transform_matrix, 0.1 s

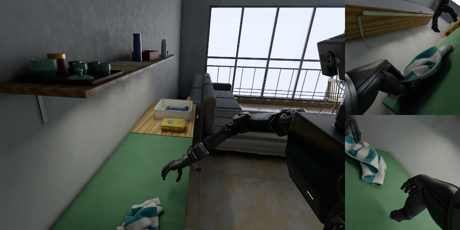R 558 -264 863, 26 7 -96, 94 23 26, 57, tips 13 4 104, 18 74 106, 3 74 105, -10 75 102, -23 76 91. L 644 50 813, 49 -52 -69, -48 50 -72, 0, tips 12 -30 105, 17 -42 106, 4 -43 107, -10 -38 103, -23 -40 92. Base. Camera 452 521 1500, 12 -93 -35, -99 -14 2
right matrix: -0.239 0.937 0.256 0.558 0.971 0.230 0.065 -0.264 0.002 0.264 -0.965 0.863; gripper: 0.057; thumb: 0.013 0.004 0.104; index: 0.018 0.074 0.106; middle: 0.003 0.074 0.105; ring: -0.010 0.075 0.102; little: -0.023 0.076 0.091
left matrix: -0.727 -0.477 0.494 0.644 -0.686 0.505 -0.523 0.050 0.000 -0.720 -0.694 0.813; gripper: 0.000; thumb: 0.012 -0.030 0.105; index: 0.017 -0.042 0.106; middle: 0.004 -0.043 0.107; ring: -0.010 -0.038 0.103; little: -0.023 -0.040 0.092
base: 0.000 0.000 0.000

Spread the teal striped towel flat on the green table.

right matrix: -0.239 0.937 0.255 0.558 0.971 0.230 0.065 -0.264 0.002 0.263 -0.965 0.863; middle: 0.003 0.075 0.105; little: -0.023 0.077 0.092
left matrix: -0.727 -0.477 0.494 0.644 -0.687 0.505 -0.523 0.050 0.000 -0.720 -0.694 0.813; thumb: 0.020 -0.075 0.074; index: 0.014 -0.015 0.090; middle: 0.005 -0.026 0.098; little: -0.024 -0.041 0.092
